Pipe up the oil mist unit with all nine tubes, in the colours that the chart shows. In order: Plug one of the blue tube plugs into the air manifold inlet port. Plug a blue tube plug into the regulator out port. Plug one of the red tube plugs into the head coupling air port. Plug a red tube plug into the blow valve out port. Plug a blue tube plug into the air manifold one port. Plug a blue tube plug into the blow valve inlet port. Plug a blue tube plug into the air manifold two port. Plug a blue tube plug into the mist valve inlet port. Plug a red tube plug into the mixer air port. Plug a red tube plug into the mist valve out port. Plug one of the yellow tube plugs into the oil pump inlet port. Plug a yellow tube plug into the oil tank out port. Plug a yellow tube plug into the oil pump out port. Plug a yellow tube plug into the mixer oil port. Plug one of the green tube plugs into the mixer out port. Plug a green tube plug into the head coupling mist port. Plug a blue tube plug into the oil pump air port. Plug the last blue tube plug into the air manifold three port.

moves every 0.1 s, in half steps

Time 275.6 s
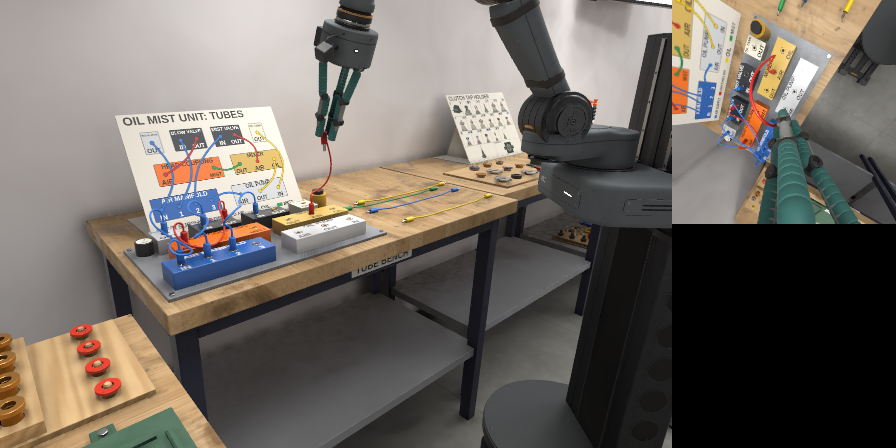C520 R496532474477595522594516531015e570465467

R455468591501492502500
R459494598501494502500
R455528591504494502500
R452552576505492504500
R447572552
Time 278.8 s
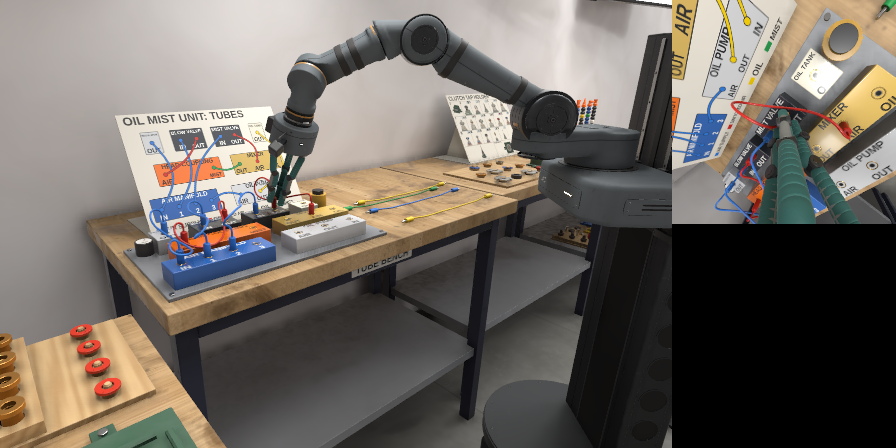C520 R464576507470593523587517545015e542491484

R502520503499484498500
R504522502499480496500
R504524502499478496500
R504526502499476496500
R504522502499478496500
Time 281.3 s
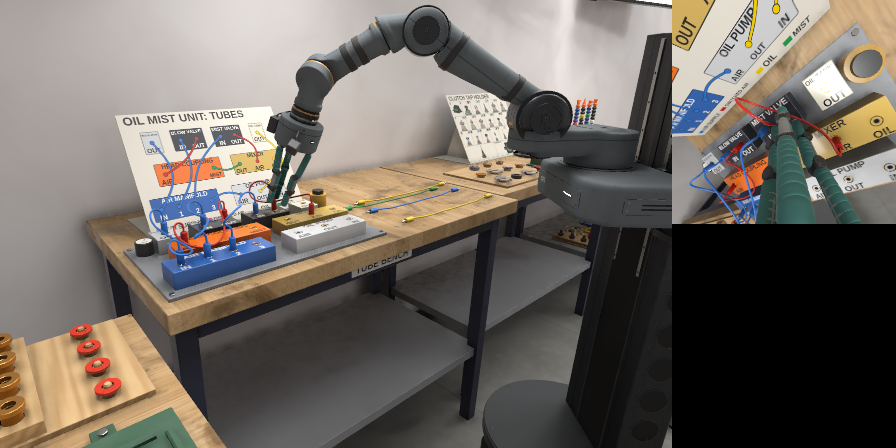C520 R465576507466593513571517568025e546485490

R533422498494506499500
R539416506485514496500
R538428517479522496500
R532446523475526494500
R532462526472528493500
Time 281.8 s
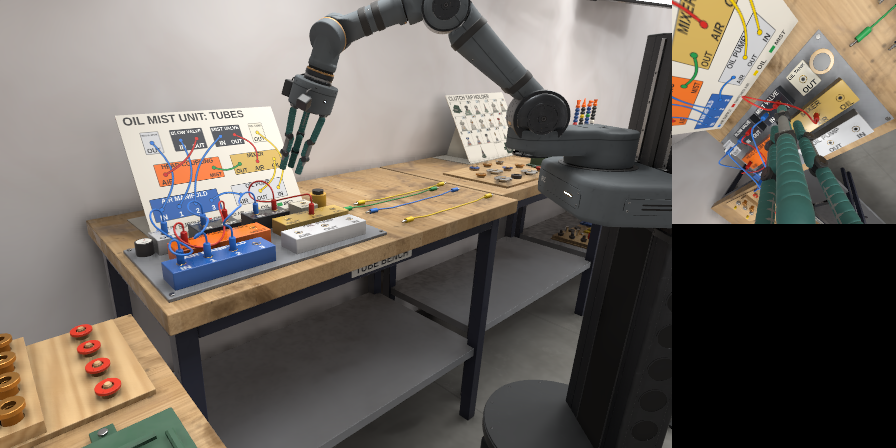C520 R474556509468594506579523557028e555475494

R532470529472528493500
R535480534474528495500
R535486534472528496500
R538494534472526496500
R537498537474526495500
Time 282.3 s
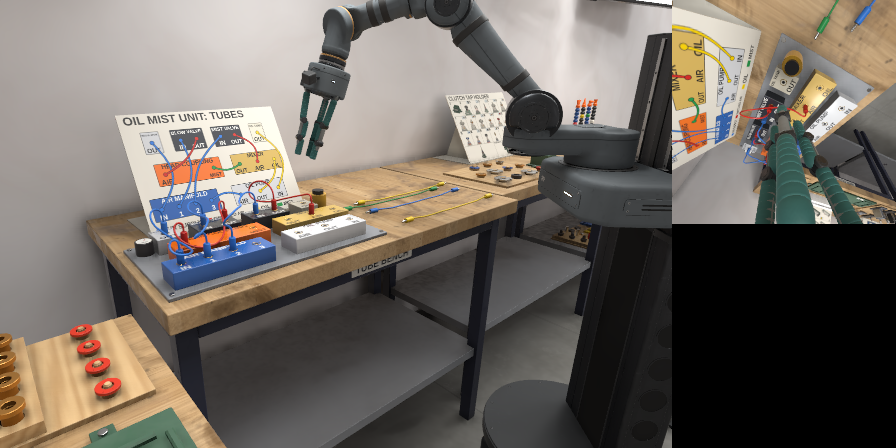C520 R483550517471595490591530528028e560472505

R539502539474528495500
R539504539474528495500
R540506537474526495500
R541508539474526495500
R541508539474526495500
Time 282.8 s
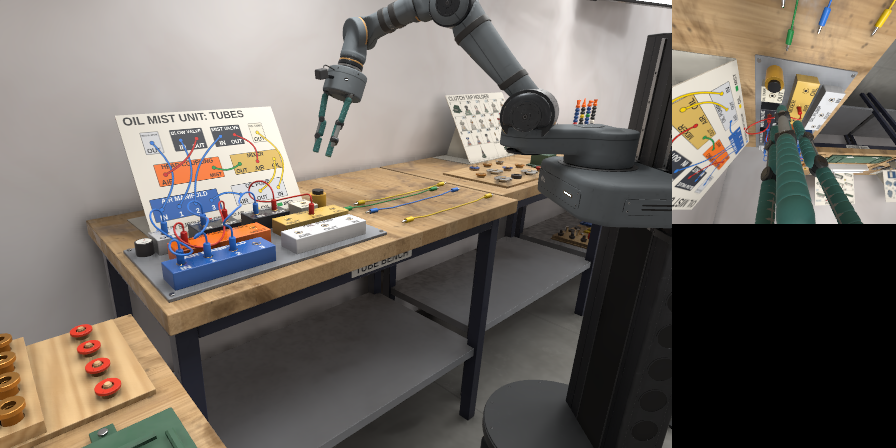C520 R495551528471592473596529494028e565471517

R540506540474528495500
R539506539474528495500
R539508539474526495500
R540508537475526496500
R541510539475528496500
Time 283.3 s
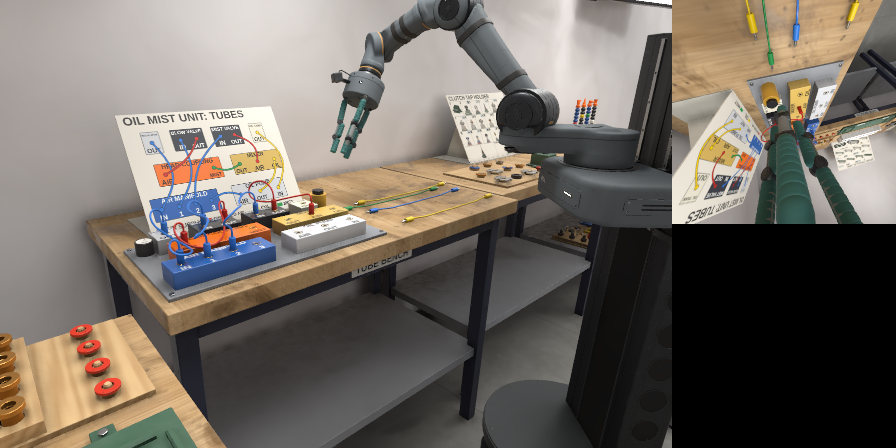C520 R506553539465584459591520464028e571472530

R537512537474526495500
R534516535474526495500
R532520536474526495500
R533522530474526495500
R530526530475528496500
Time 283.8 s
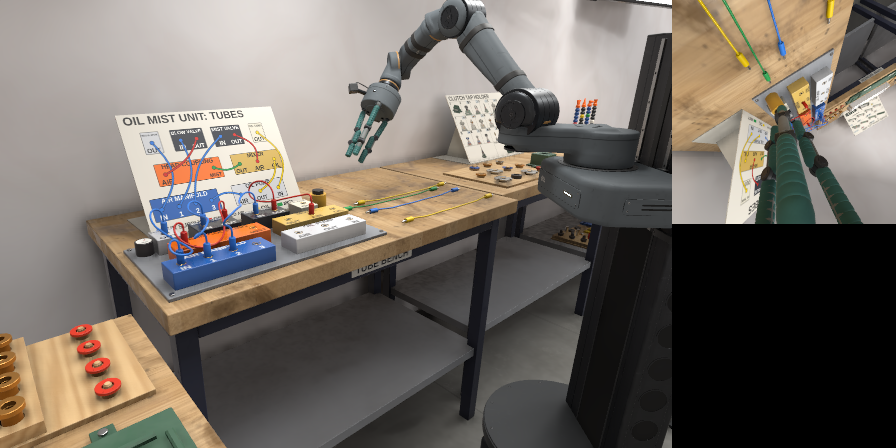C520 R515557548457575449579504439028e576475543

R529532528475528496500
R528536527474526495500
R525540526474526495500
R522542523475528496500
R521546522476528495500
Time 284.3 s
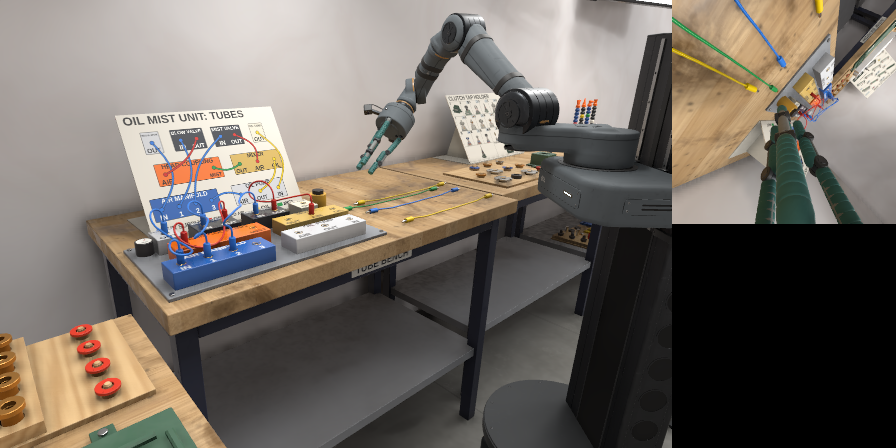C520 R522567555446563444561484422028e581483555

R521546522476526495500
R521548522474526495500
R521548522474526495500e521550534
R518544521476526495500e521546532
R514534515482520496500
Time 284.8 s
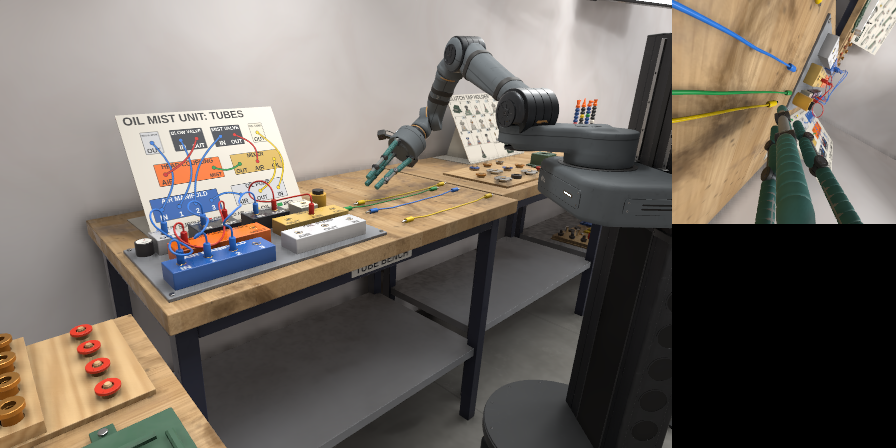C520 R527579560436553445542464417028e586495566

R512526513488516497500
R506516508
R502506503499504498500
R500500500
hold
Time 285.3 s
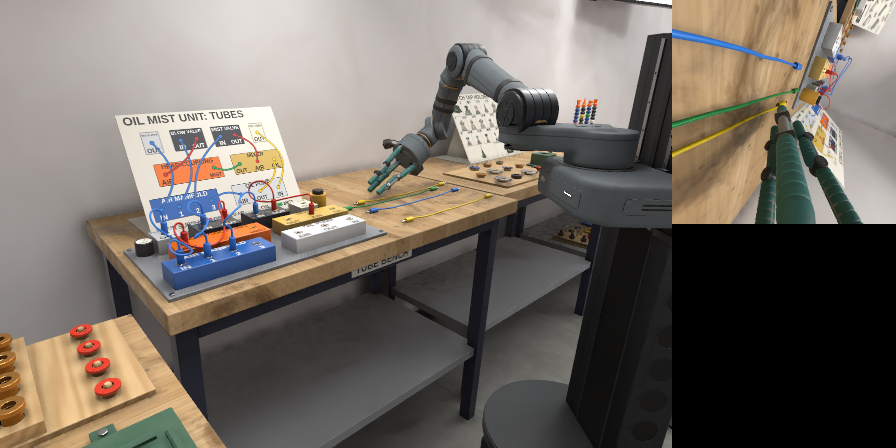C520 R529584563431550447533456416028e589499569

R498502497
R485508484
R470514470
R464514465
R467510470
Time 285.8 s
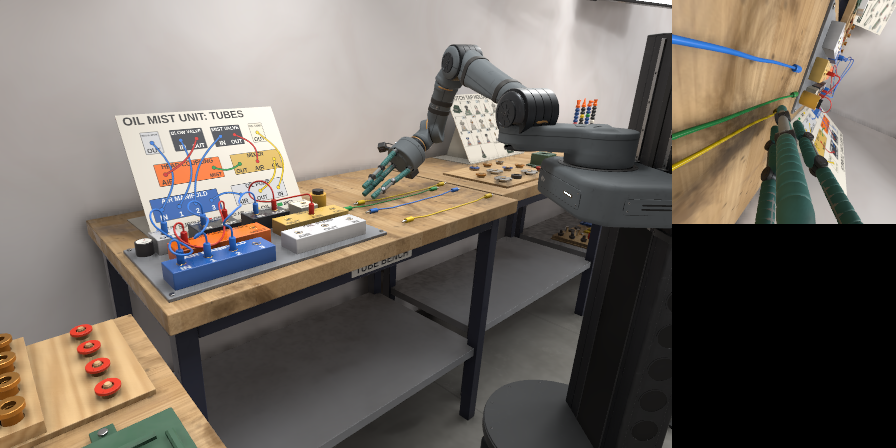C520 R524586558432550447533456416028e584500566

R478506481
R487506492
R493504500
R495502504
R496502505
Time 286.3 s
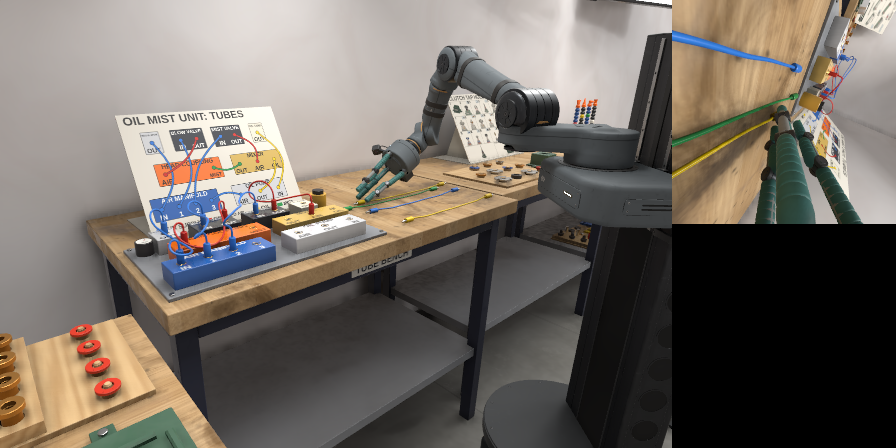C520 R520587555432550447533457416028e581501565

hold
R498506501
R500512500
R500512500
R500508500
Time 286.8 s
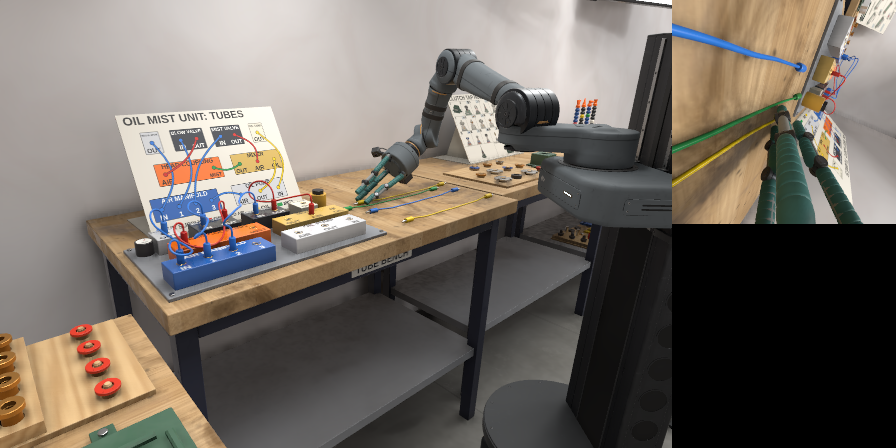C520 R520589556431550447533456416028e581502565

hold
R502506499500500500497
hold
hold
hold
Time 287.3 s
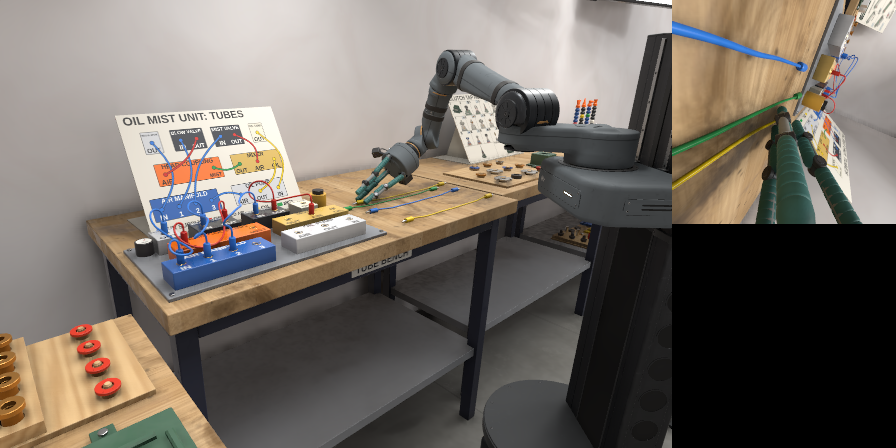C520 R519589556431549447533457416025e581503566

hold
R502504499500502497497
R500506500500502497493
R502506499
hold
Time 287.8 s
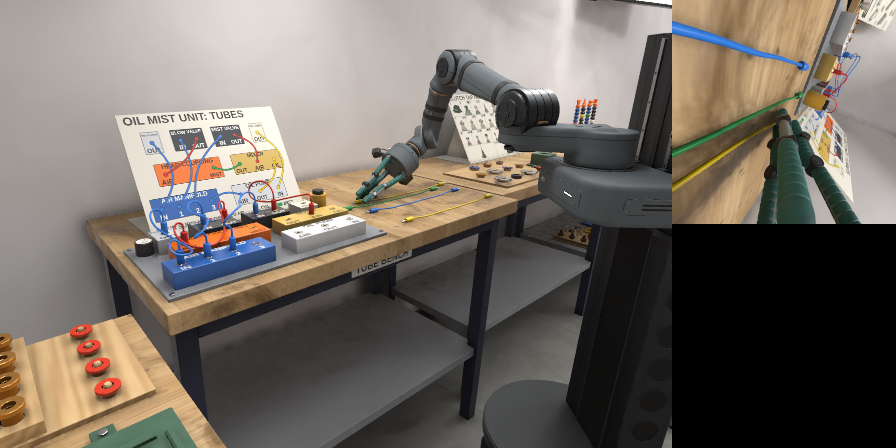C520 R519589556430550448532457416018e581503566

R503504498
R503504498499500498482
hold
R503506498
hold
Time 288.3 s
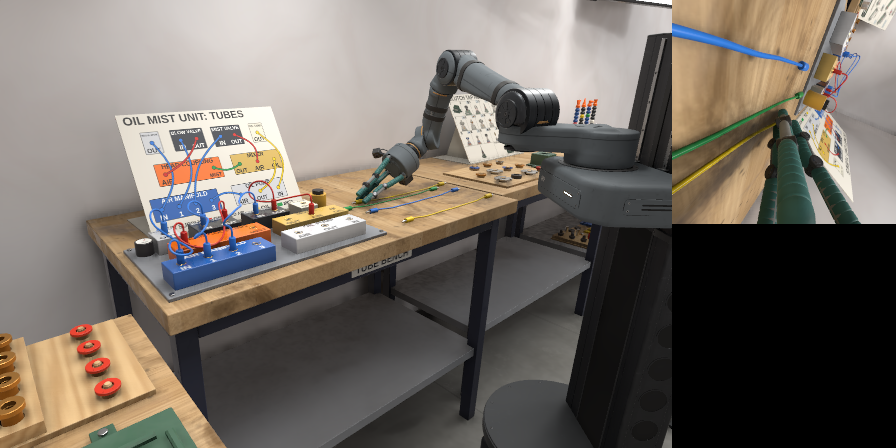C520 R519590556430549448532457416016e581503566

hold
hold
hold
R503504498
hold
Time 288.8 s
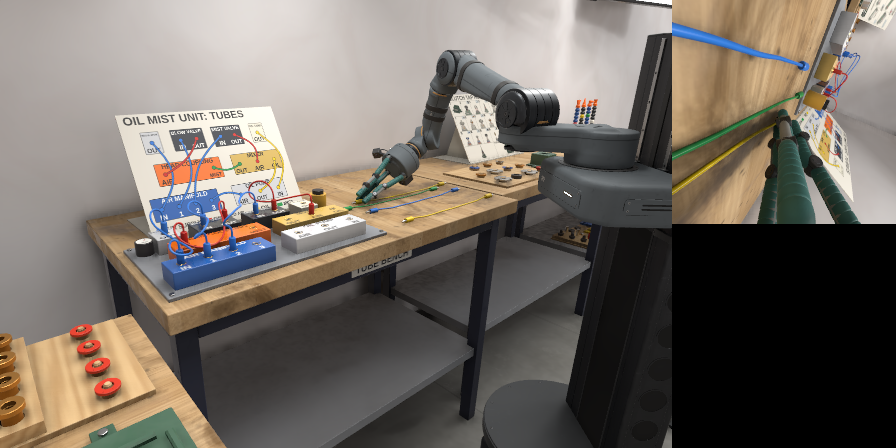C520 R519590556430549448532457416015e581503566

hold
hold
R500488497
R499470496
R496446495
